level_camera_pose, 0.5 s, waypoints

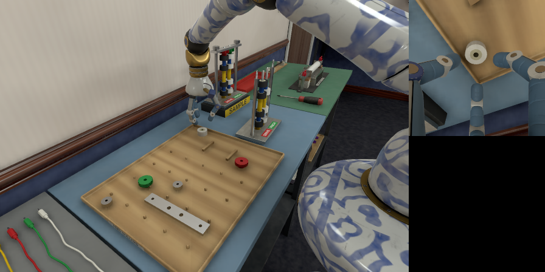R -25 367 723, 0 100 -1, -100 0 9, 47, tips 0 -31 146, 28 15 146, -27 16 146. Base. Camera 1220, -2 52 85, 100 4 0
R494592431500600499400500509047t500500500i500500500m500500500 B500500500

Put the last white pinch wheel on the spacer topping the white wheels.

R494604431500600499400500509047t500501500
